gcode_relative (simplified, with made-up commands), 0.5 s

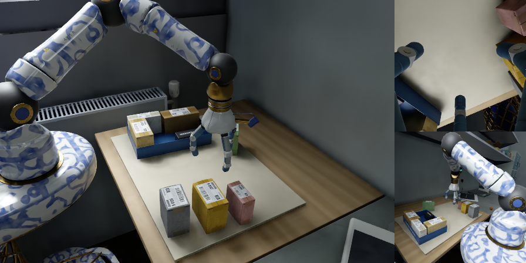R 488 -239 121, 1 0 -100, -98 -21 -1, 103, tips 0 -59 147, 51 29 147, -52 30 146. Base. Camera 6 -757 636, 53 66 -53, 79 -61 2

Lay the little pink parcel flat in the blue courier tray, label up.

G91 G1 X-31.0 Y-103.7 Z0.1 A0.2 B0.4 C-20.5 S103.0
